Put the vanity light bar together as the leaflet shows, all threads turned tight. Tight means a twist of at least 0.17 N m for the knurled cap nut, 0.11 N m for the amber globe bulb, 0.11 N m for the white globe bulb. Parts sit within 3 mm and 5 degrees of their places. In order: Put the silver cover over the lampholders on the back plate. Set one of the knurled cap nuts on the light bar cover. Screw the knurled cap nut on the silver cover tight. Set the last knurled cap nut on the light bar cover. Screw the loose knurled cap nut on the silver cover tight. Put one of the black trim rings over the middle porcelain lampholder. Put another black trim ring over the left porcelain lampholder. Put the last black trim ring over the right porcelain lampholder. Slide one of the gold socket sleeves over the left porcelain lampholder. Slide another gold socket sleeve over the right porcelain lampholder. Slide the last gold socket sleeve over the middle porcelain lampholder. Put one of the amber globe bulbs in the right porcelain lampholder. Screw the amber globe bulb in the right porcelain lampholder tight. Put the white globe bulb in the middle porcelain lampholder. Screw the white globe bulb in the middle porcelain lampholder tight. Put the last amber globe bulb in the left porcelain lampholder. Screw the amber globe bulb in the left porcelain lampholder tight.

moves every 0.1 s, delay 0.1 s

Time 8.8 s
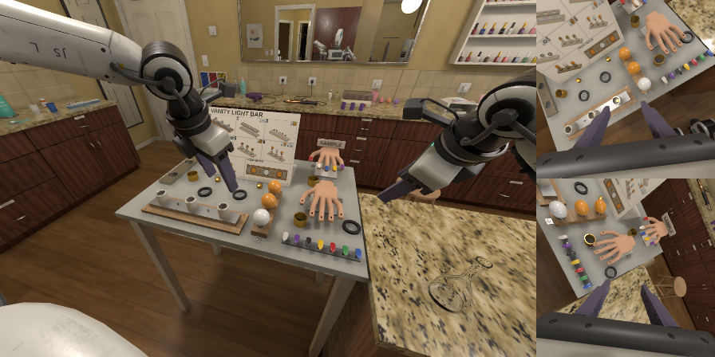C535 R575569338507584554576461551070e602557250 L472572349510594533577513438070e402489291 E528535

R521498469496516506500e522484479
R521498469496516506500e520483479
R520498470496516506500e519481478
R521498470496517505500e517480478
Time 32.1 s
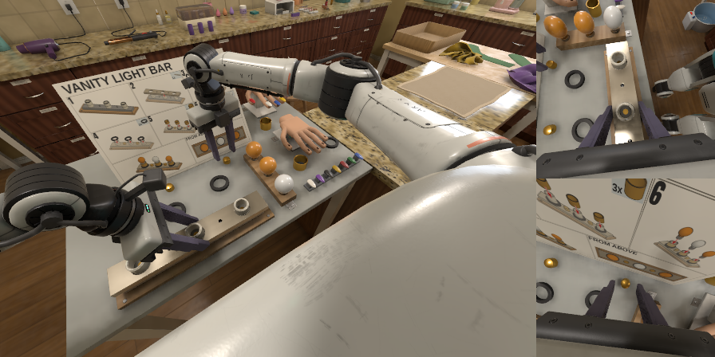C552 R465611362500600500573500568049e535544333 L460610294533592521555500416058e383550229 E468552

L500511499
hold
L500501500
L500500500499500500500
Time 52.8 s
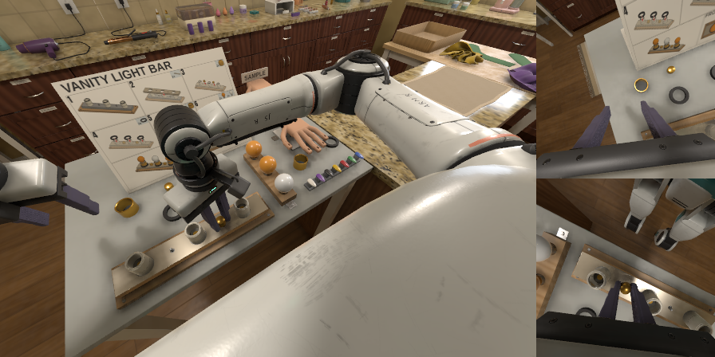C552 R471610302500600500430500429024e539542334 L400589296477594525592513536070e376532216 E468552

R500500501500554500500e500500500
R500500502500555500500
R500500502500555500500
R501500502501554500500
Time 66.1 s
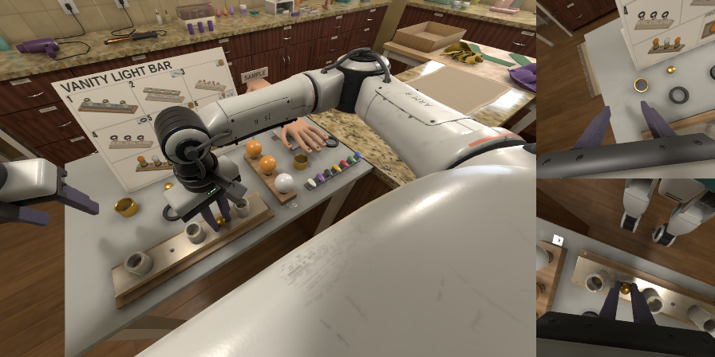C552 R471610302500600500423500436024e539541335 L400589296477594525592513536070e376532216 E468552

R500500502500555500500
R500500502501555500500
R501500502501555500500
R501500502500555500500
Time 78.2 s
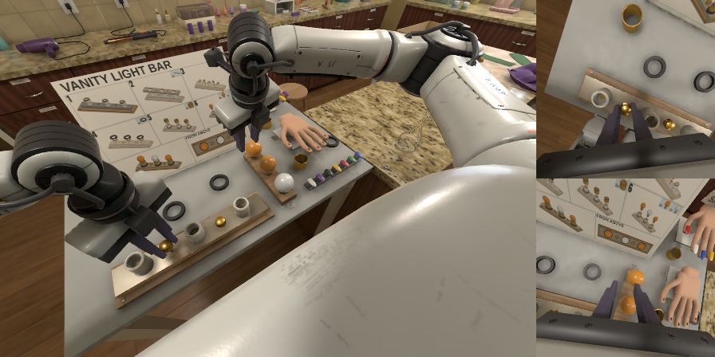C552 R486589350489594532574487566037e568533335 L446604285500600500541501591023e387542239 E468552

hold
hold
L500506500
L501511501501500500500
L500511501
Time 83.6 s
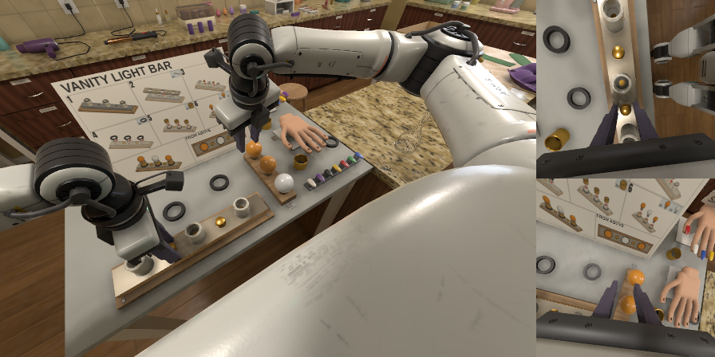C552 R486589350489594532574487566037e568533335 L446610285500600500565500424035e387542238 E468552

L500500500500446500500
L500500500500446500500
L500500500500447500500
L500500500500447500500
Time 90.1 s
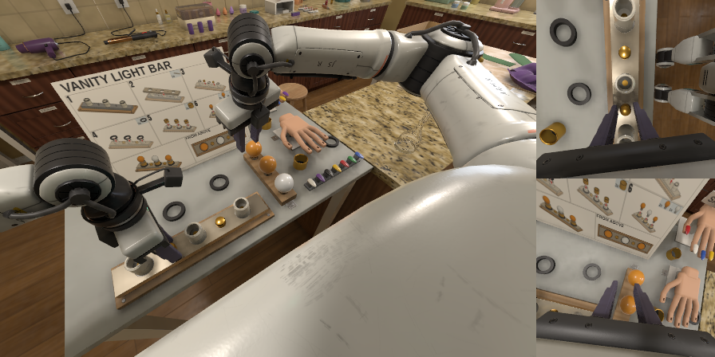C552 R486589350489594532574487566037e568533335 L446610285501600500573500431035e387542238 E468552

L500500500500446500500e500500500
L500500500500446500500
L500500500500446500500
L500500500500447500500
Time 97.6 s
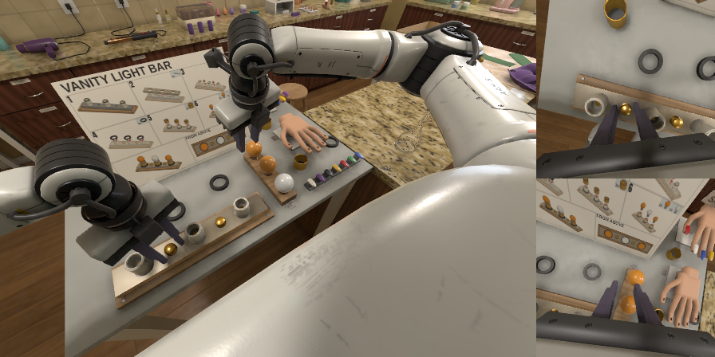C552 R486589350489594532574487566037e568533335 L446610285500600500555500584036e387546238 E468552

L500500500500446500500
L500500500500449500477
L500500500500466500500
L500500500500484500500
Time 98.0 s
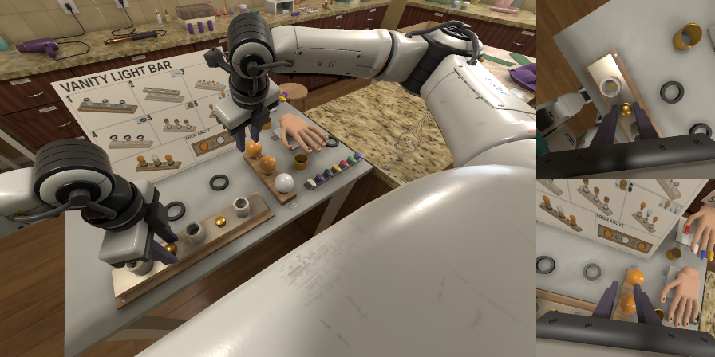C552 R486589349489594532574487566037e568533335 L446610285500600500478500597036e387547238 E468552

L500500500500494500500
hold
hold
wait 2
L500500500500523500500
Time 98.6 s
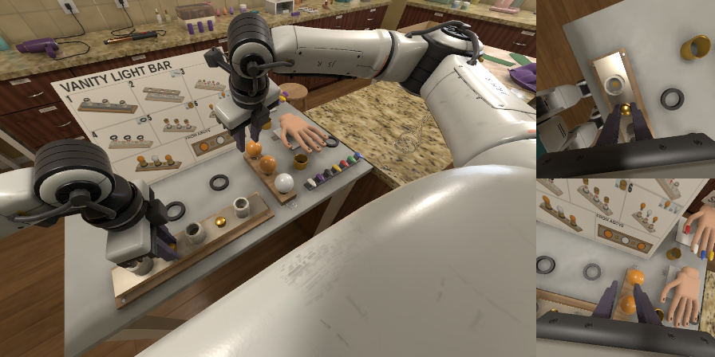C552 R486589350489594532574487566037e568533335 L446610285500600501463499593024e387547238 E468552

L500500500500546500500
L500500500500553500500
L500500500500554500500
L500500500500554500500
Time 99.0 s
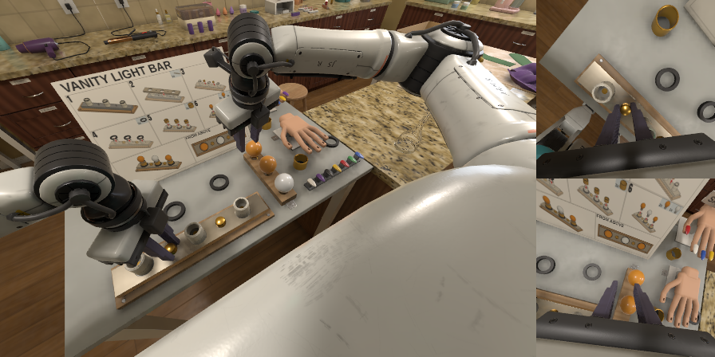C552 R486589350489594532574487566037e568533335 L446610285501600501507499600024e387546238 E468552

L500500500500554501500
L500500500500554501500
L500500500500554500500e500493501
L500500500500554500500
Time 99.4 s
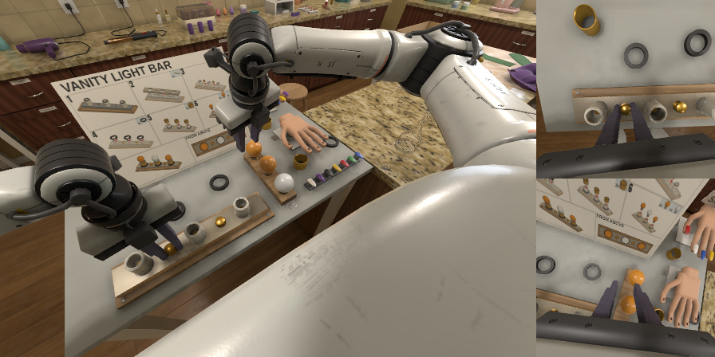C552 R486589350489594532574487566037e568533335 L446610285500600500584500555024e387545238 E468552

L500500500500554500500
L500500500500554500500
L501500500501554500500
L501500500501554500500
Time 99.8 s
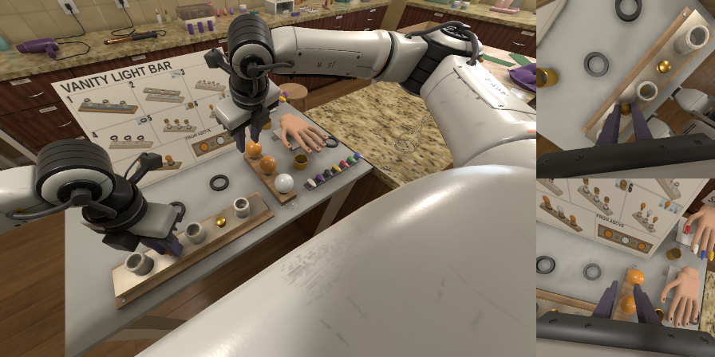C552 R486589350489594532574487566037e568533335 L446610285500600500597500476024e387543238 E468552

L501500500500554500500
L501500500500554500500
L501500500500554500500
L501500500500554500500
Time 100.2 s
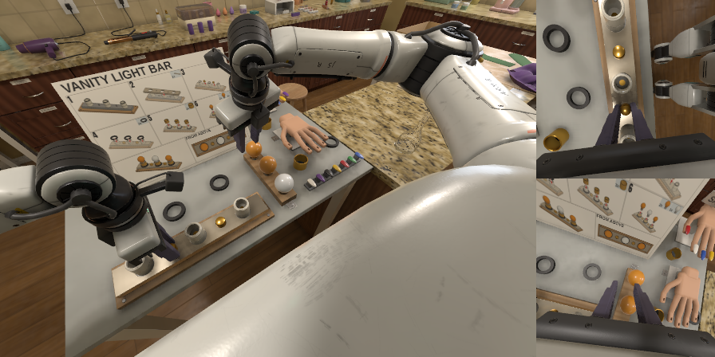C552 R486589350489594532574487566037e568533335 L446610285500600500549500413024e387542238 E468552

L501500500500554500500e500494501
L501500500501554500500
L501500500501554500500
L501500500500554500500
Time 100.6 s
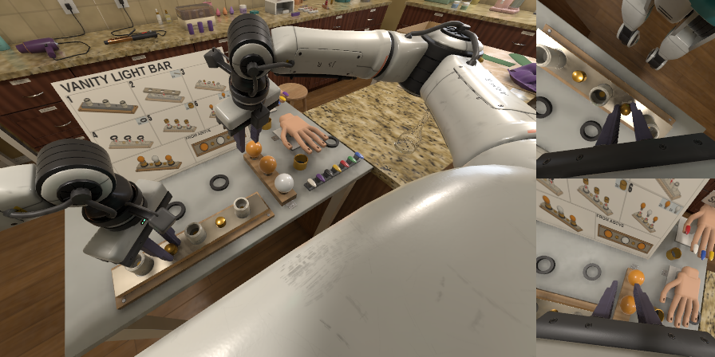C552 R486589350489594532574487566037e568533335 L446610285500600500470500405024e387540238 E468552

L501500500500554500500
L501500500500554500500
L501500500500554500500
L501500500500554500500
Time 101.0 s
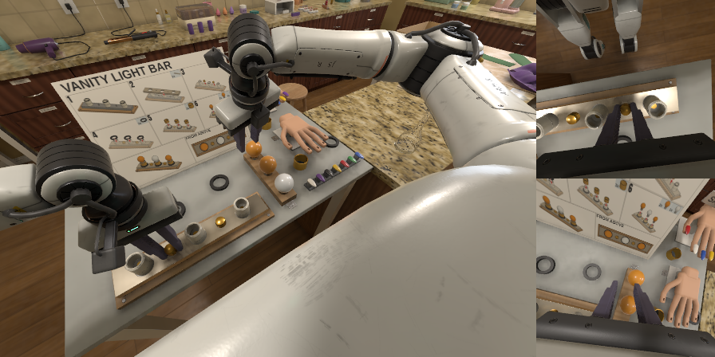C552 R486589350489594532574487566037e568533335 L446610285500600500414500448024e387539239 E468552

L501500500500554500500
L501500500501554500500e500496500
L500500500501551500512
L500500500500535500500
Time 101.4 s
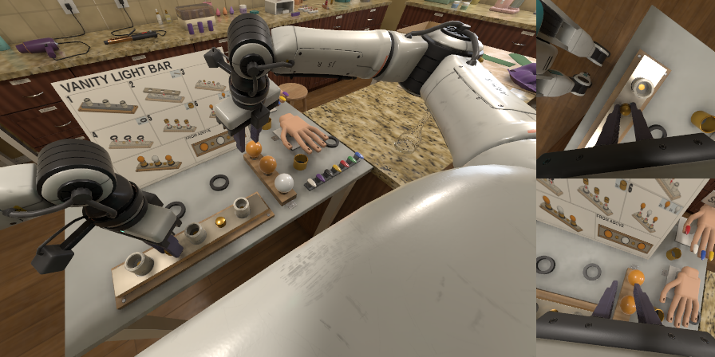C552 R486589350489594532574487566037e568533335 L446611285500600500407500537024e387539239 E468552

hold
L500500500500483500500
L500500500500458500500
L500500499500448500500
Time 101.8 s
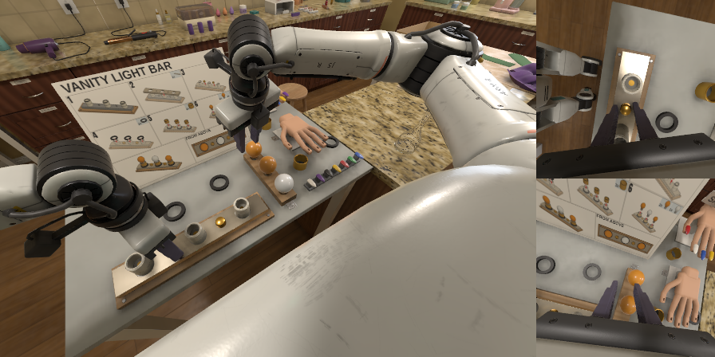C552 R486589349489594532574487566037e568533335 L446611285501600500416500555036e387538239 E468552

L500500500500446500500
L500500500500446500500e500501500
L500500500500446500500
L500500500500446500500
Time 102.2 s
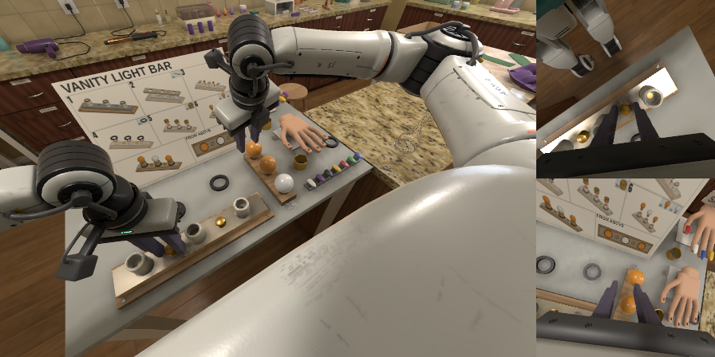C552 R486589350489594532574487566037e568533335 L446611285500600500403500477036e387539239 E468552

L500500500500446499500
L500500500500446499500
L500500500500446500500e500501500
L500500500500446500500
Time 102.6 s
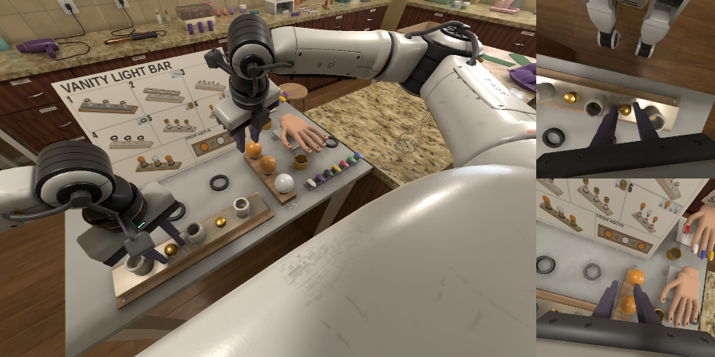C552 R486589350489594532574487566037e568533335 L446611285500600501450501413036e387541238 E468552

L500500500500446500500
L500500500500446499500
L500500500500447499500e499500499
L500500500500447500500
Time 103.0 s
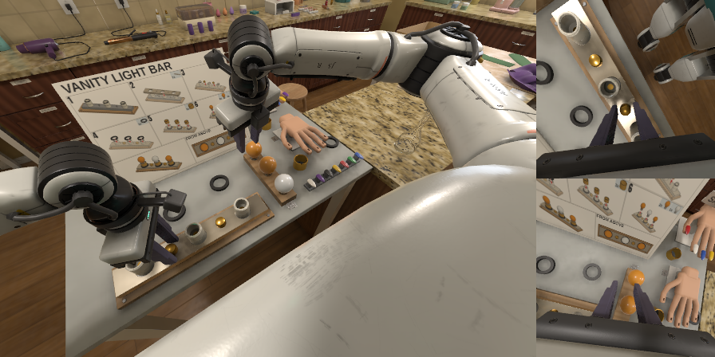C552 R486589350489594532574487566037e568533335 L446611285500600500530500405036e387542238 E468552

L500500500500446500500
L500500500500446499500
L500500500500446500500
L500500500499446500500
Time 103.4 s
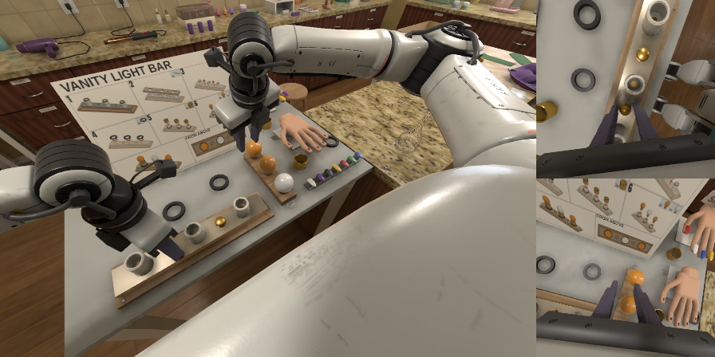C552 R486589350489594532574487566037e568533335 L446610285501600501590500456036e387542238 E468552

L500500500500446500500
L500500500500446500500
L500500500500447500500
L500500500500447500500e500500500
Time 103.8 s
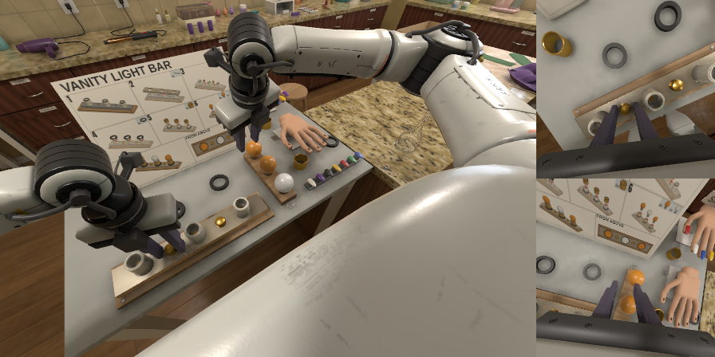C552 R486589350489594532574487566037e568533335 L446610285500600500596500527036e387544238 E468552

L500500500500446500500
L500500500500446500500
L500500500500446500500
L500500500500446499500
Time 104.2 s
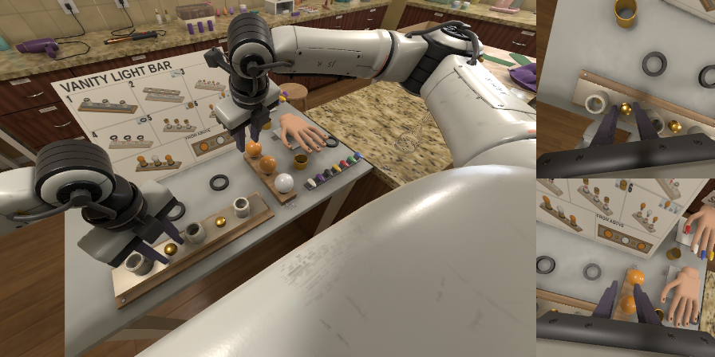C552 R486589350489594532574487566037e568533335 L446610285500600500537500593036e387545238 E468552

L500501500500449499477
L500500500500466500500
L500500500499484500500
L500500500499494500500
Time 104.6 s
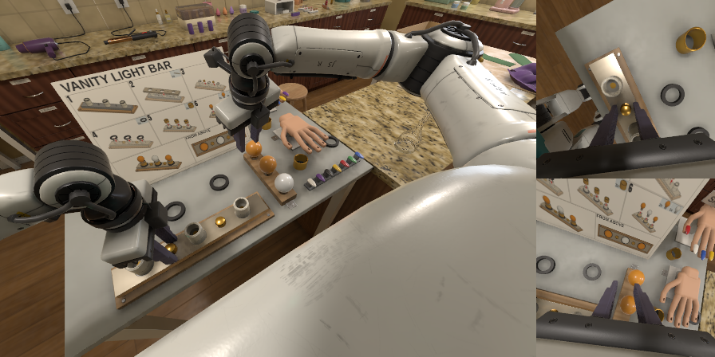C552 R486589350489594532574487566037e568533335 L446610285500600501469499595036e387548238 E468552

hold
hold
hold
hold
L500500500500522500500
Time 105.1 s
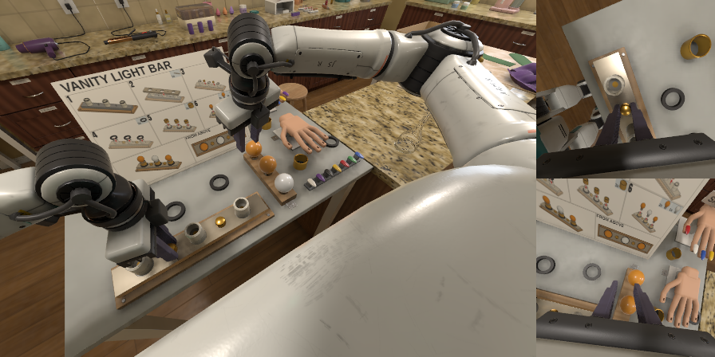C552 R486589350489594532574487566037e568533335 L446610285500600500464500593024e387548238 E468552

L500500500500544500500
L500500500500552500500
L500500500501552500500
L500500500501552500500e499492500
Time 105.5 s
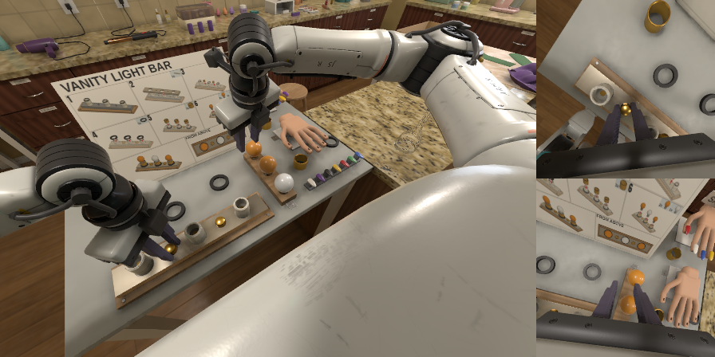C552 R486589350489594532574487566037e568533335 L446610285501600500526500597024e387547238 E468552

L500500500501552500500
L500500500500552500500
L500500500500552500500
L500500500501552500500
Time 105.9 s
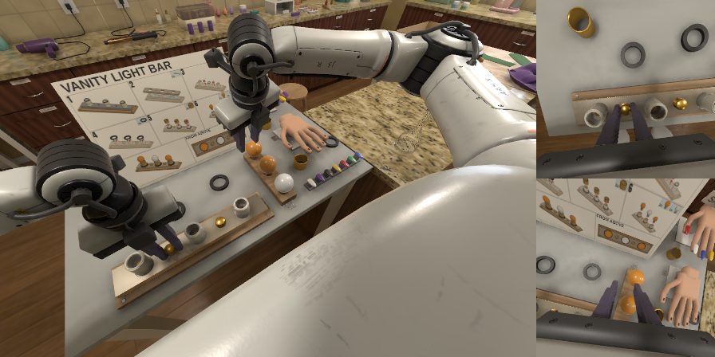C552 R486589350489594532574487566037e568533335 L446610285500600500587500550024e387544238 E468552

L500500500501552500500
L500500500500552500500
L501500500500552500500
L501500500500552500500
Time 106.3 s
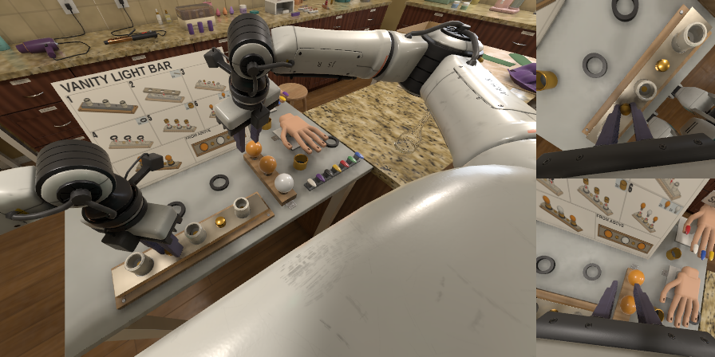C552 R486589350489594532574487566037e568533335 L446610285500600500596500473024e387543238 E468552

L501500500500552500500
L501500500500552500500
L501500500501552500500e500495500
L501500500501552500500
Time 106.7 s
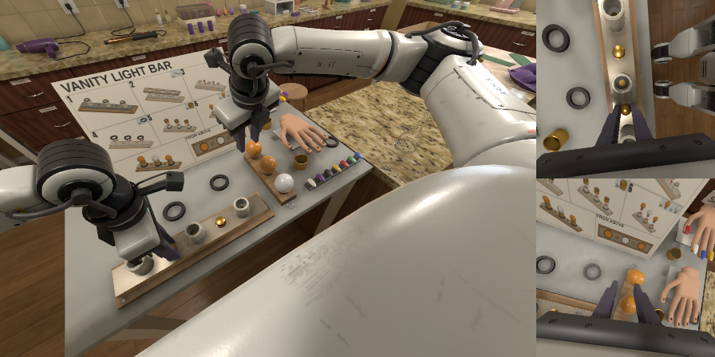C552 R486589350489594532574487566037e568533335 L446611285500600500549500413024e387542238 E468552

L500500500500553500500
L500500499500553500500
L500500500500553500500
L500500500500553501500
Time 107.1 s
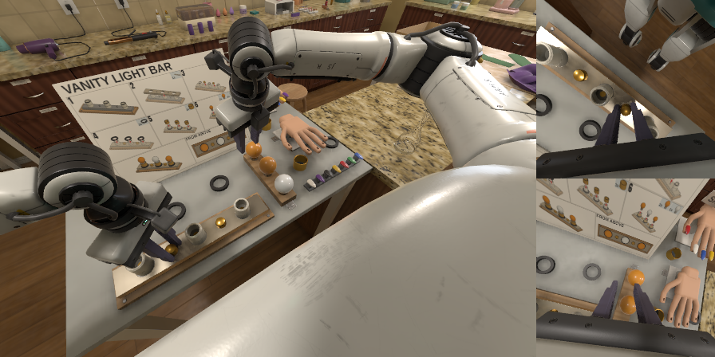C552 R486590349489594532574487566037e568534335 L446611285501600500473501404025e387541238 E468552

L500500500500553501500
L500500500501553500500
L500500500500553500500
L500500501500553500500
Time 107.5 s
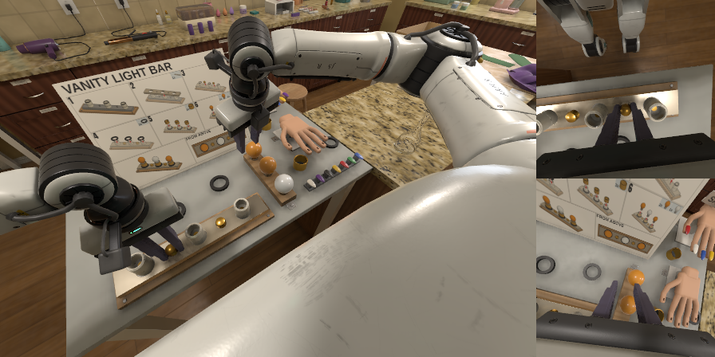C552 R486590350489594532574487566037e568534335 L446611285500600500412501452024e387541238 E468552

L500500501500551500500
L500500500500537500500
L501500500500523500500
L501500500501515500500
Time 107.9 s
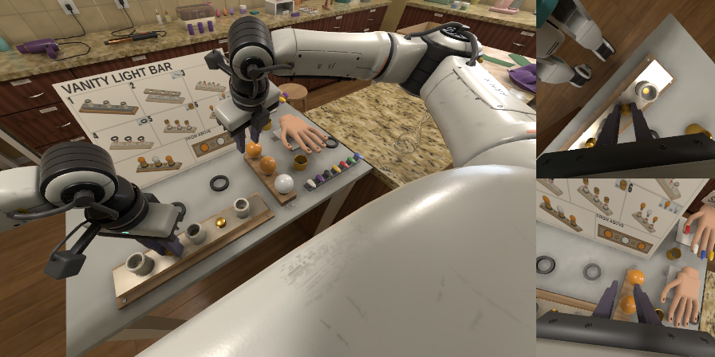C552 R486590350489594532574487566037e568534335 L446611285500600500401500513024e387540239 E468552

L501500500501510500500
L501500500500507500500
L501500500499505500500
hold
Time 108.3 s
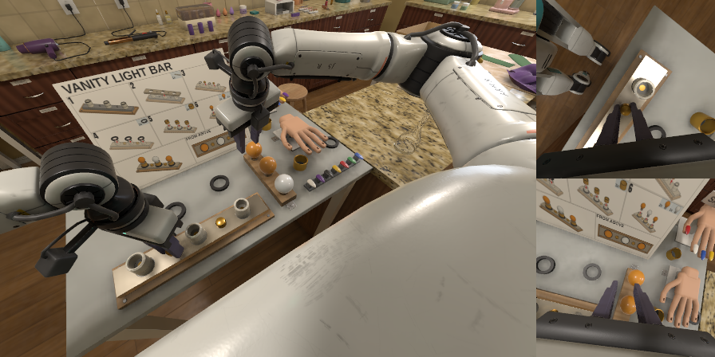C552 R486590350489594532574487566037e568534335 L446611285500600500403500526024e387540239 E468552

hold
L501500500500501499513
hold
hold
hold
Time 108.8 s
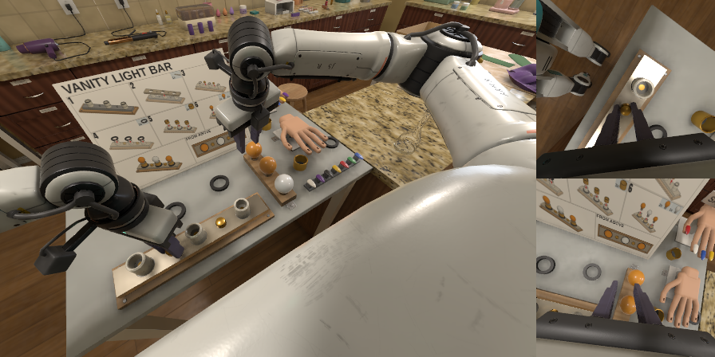C552 R486590350489594532574487566037e568534335 L446611285500600500404500528036e387540239 E468552

L499500500
hold
hold
hold
R492504497500500501540 L500489500
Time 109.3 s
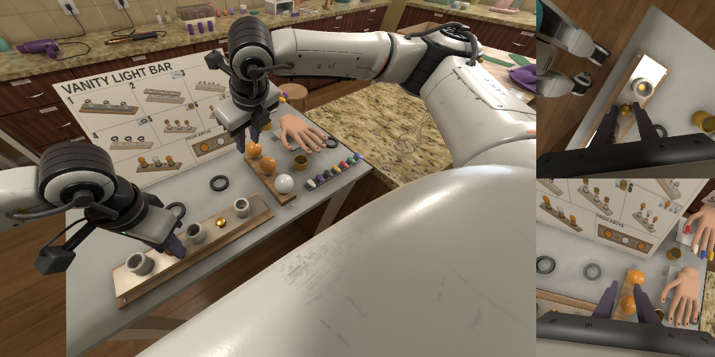C552 R486590350489594532574487566037e568534335 L446611285501600500404501528037e387540239 E468552

R483509493499499502540 L500479500501499501500
R473515488498499504540 L497476500502493501500
R465520485498499505540 L493478502502487502500e498484497
R462524484498499505540 L489482503502484502500e497485495
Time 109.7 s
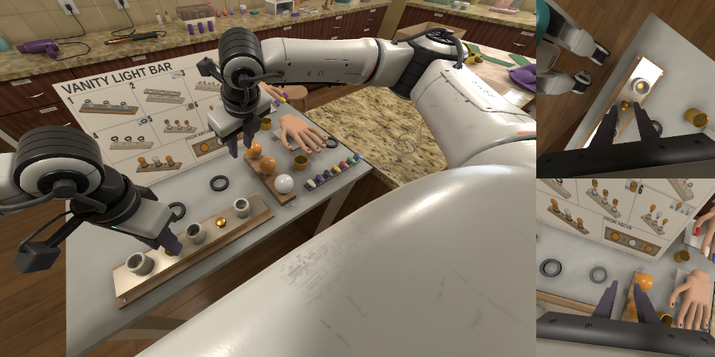C552 R479594347485594530574490567038e563536335 L445604285500600502403499524037e386536238 E468552

R463527485498499505522 L485486503503483502500
R472527488498499505500 L482489504504483502500
R482526492498499505500 L481491505504482502500
R492522497 L481493505503482502500
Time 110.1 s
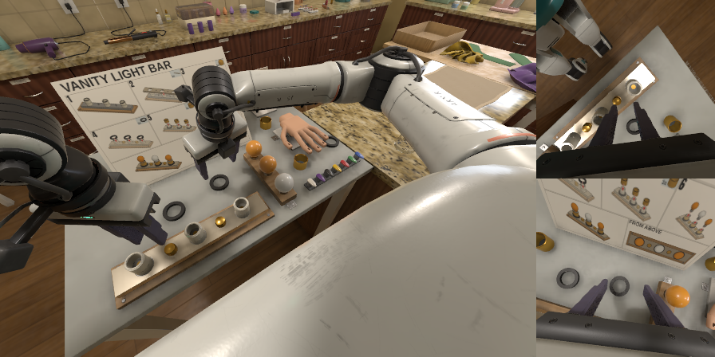C552 R464604340479594527573497568082e552542336 L439596287496600506400496498037e385530235 E468552

R498515499 L480494505504482502500
R499507500 L480494505505482501500
L480495504505483501500
L480496505505483501500
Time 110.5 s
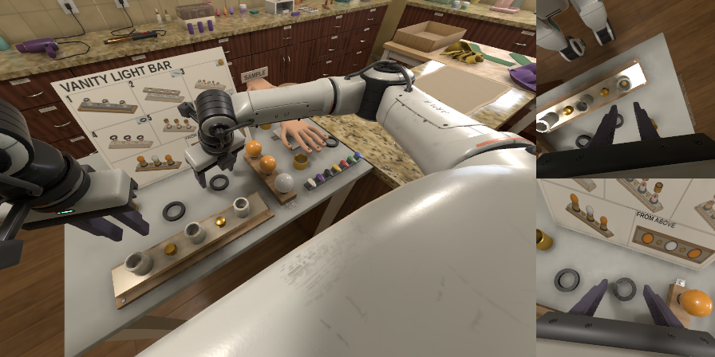C552 R462611339476594526573500568082e552546335 L431594289491599510405495470037e382529230 E468552

L479496505505483501500
L479496505505483501500
L479496505505482501500
L480497505505482500500
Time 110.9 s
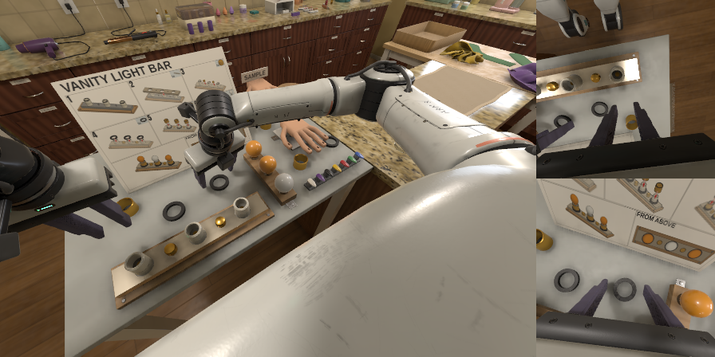C552 R462611340476594526573500568082e552546335 L421592291487598515416497446037e380528226 E468552

L480497505506483500500
L480497505506483500500
L479497505506483500500
L480498505507483499500
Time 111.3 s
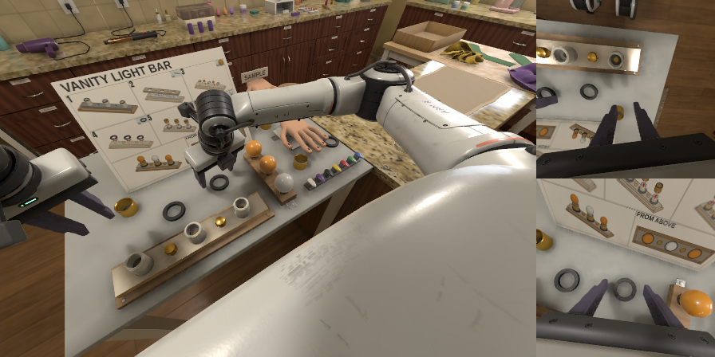C552 R462611340476593526573500568082e552546335 L412590294482597519434502425037e378529222 E468552

L480497505507484499500
L482497504506485499500
L484498503505487500500
L488499502504491500500
